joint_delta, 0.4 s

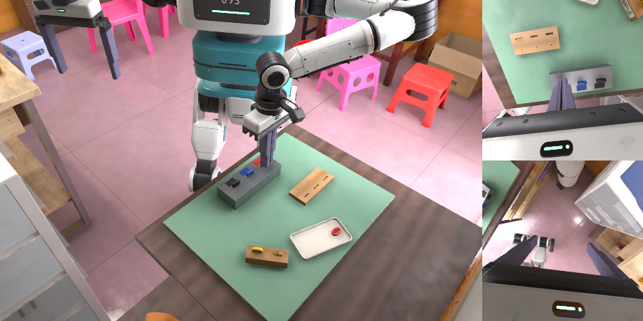R joints -24 129 40 109 -53 87 -141, 390 -297 270, 0 0 -100, 0 -100 0, 128. L joints 107 36 -113 110 -81 73 -54, 420 145 76, 0 0 -100, 84 -55 0, 1. Torso joints 304. Base. Camera 1078 211 728, -70 -14 -70, -19 98 0

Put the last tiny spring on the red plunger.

L499500499500499499500512
